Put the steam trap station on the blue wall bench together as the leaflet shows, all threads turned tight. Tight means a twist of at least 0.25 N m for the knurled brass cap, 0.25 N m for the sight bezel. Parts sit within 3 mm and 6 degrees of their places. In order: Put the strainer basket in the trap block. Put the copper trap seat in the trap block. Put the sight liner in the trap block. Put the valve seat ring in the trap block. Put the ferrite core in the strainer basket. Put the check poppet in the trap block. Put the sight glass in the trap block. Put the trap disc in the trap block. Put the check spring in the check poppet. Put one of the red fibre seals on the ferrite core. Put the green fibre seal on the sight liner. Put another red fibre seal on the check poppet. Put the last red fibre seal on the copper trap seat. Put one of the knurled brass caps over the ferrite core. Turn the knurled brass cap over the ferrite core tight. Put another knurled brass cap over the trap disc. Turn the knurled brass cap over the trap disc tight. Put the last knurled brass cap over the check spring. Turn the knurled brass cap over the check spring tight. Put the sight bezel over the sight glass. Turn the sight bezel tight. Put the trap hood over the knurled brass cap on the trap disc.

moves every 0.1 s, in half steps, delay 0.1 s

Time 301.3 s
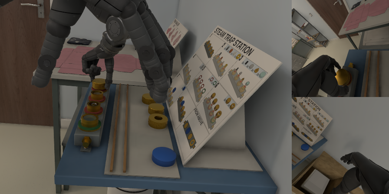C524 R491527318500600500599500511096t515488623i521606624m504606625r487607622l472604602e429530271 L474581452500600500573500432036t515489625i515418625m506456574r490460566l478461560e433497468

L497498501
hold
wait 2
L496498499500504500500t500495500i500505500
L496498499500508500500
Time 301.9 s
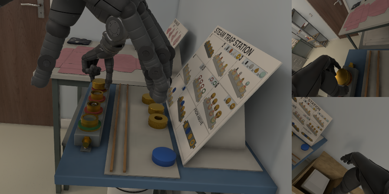C524 R491527318500600500599500511096t515488623i521606624m504606625r487607622l472604602e429530271 L474581452500600500573500431035t515488625i515420625m506456574r490460566l478461560e433497468

Li500505500e501504504
Lt500496500i500506500
Lt500496500
Lt500499500i501502500
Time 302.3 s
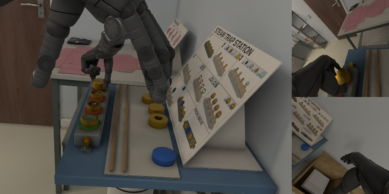C524 R491527318500600500599500511096t515488623i521606624m504606625r487607622l472604602e429530271 L474581452500600500571500429028t515484625i515424626m506456574r490460566l478461560e433498468

Lt500493499i501508499m500500499r500500499l501500499
L497500501500508500500t501487497i502514497m500500497r500500497l501500497
L499500502500546500500t501483497i502518496e493494510
L497498501500588500500m500500497r500500497l501500497
L497498501500612500500t501483497i502519496m500500497r500500497e476494549
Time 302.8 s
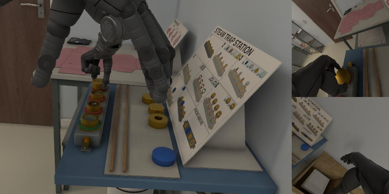C524 R491527318500600500599500511096t515488623i521606624m504606625r487607622l472604602e429530271 L474581452500600500548500412026t515482624i515426625m506456571r490460563l479461557e431496470

L497500501500618500500m500500497l500500498e474512574
L500500500498618499500m500500497r500500497l500500498e470528593
L500500500498620499500e462536599
L499498497499620497500t500483497m500500497r500499497l500499498e450538602
